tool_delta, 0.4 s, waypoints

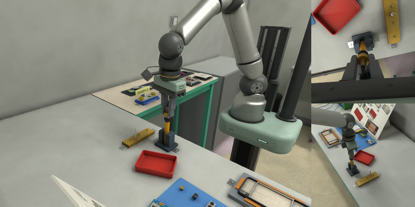R 49 313 631, 0 100 0, -62 0 78, 23. Camera 1255, 1 41 91, 100 -2 0

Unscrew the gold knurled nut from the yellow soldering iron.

R500500500500500495478
